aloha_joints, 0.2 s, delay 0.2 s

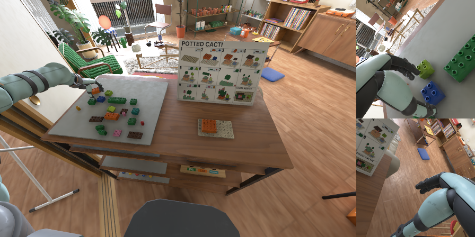R joints 143 98 -103 107 -123 112 -158, 448 -367 374, -8 3 -100, 90 -42 -8, 81, tips 13 -10 103, 18 89 104, 3 90 105. L joints 77 76 -87 55 129 -43 -5, 623 522 58, 0 0 -100, -100 6 0, 57, tips 13 -4 104, 20 -73 105, 5 -74 105. Torso joints 227. Base. Head 7 43. Camera 150 11 495, 62 9 -78, 12 -99 -2
[1.347, 1.328, -1.516, 0.963, 2.249, -0.750, -0.091, 0.71, 0.013, -0.004, 0.104, 0.020, -0.073, 0.105, 0.005, -0.074, 0.105, 2.502, 1.704, -1.796, 1.870, -2.142, 1.963, -2.763, 1.00, 0.013, -0.010, 0.103, 0.018, 0.089, 0.104, 0.003, 0.090, 0.105, 0.227, 0.000, 0.000, 0.000, 0.122, 0.748]

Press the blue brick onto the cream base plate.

[1.296, 1.295, -1.502, 0.936, 2.244, -0.705, -0.116, 0.52, 0.013, -0.012, 0.104, 0.020, -0.064, 0.105, 0.005, -0.065, 0.105, 2.503, 1.705, -1.796, 1.871, -2.142, 1.963, -2.763, 1.00, 0.013, -0.010, 0.103, 0.018, 0.089, 0.104, 0.003, 0.090, 0.105, 0.227, 0.000, 0.000, 0.000, 0.123, 0.748]
